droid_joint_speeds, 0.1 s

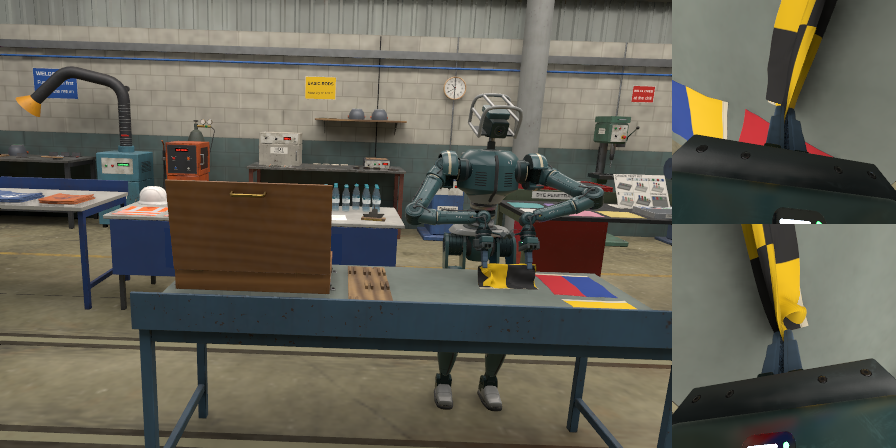R joints 45 33 -78 116 29 -88 -12, 399 -91 70, 37 0 -93, 93 0 37, 3. L joints 74 33 -110 117 40 -73 8, 404 99 72, 39 0 -92, -92 0 -39, 3. Torso joints 484. Base. Camera 2496 -734 663, -98 0 -20, -1 100 3

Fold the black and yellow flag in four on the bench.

[-0.25, 0.04, -0.25, 0.15, -0.55, 0.02, 0.25, 0.95, -0.30, -0.01, -0.18, 0.14, -0.64, -0.10, 0.38, 0.95, 0.000, 0.000, 0.000, 0.00]
